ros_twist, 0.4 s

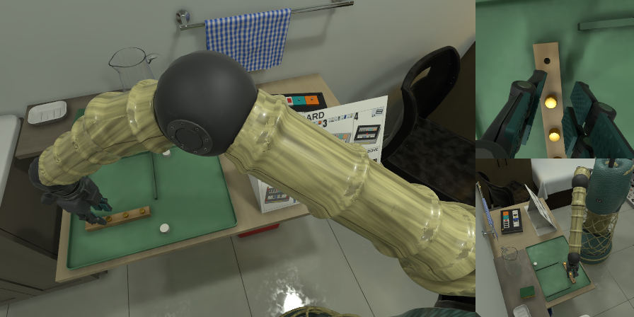R 878 34 69, -1 0 -100, 46 -89 -1, 29. Base. Camera 367 64 800, 31 -47 -82, -83 -55 0

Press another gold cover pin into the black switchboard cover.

twist: {linear: {x: -0.001, y: 0.001, z: -0.052}, angular: {x: 0.00, y: 0.00, z: 0.00}}
gripper: {position: 0.029}
cmd_vel: {linear: {x: 0.000, y: 0.000}, angular: {z: 0.000}}
